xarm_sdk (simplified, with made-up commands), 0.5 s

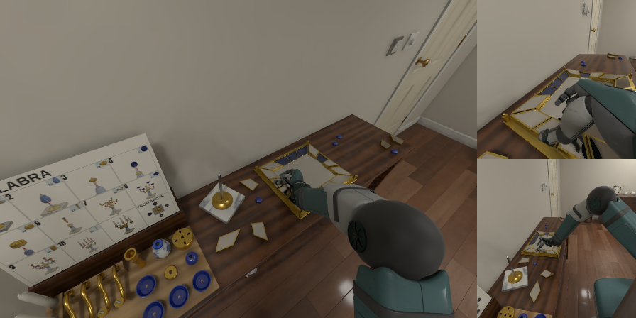R 428 587 853, -14 71 -69, 98 19 0, 39, tips 15 9 124, 16 84 126, 7 43 74. Base. Head 57 46. Camera -17 241 1514, 38 59 -72, 84 -54 0
arm.set_servo_cartesian([428.4, 587.1, 853.0, 179.9, -46.2, 101.2])
arm.set_gripper_position(349)
arm.move_thumb(15.5, 9.3, 124.4)
arm.move_index(15.7, 84.2, 125.6)
arm.move_middle(6.7, 43.3, 73.9)
base.move(0.0, 0.0, 0.0)
head.move(57.3, 45.7)

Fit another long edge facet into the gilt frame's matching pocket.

arm.set_servo_cartesian([328.6, 626.3, 844.3, 179.9, -53.0, 107.0])
arm.set_gripper_position(352)
arm.move_thumb(15.5, 8.9, 124.4)
arm.move_index(15.7, 84.4, 125.6)
arm.move_middle(6.7, 43.3, 74.0)
head.move(57.2, 45.7)
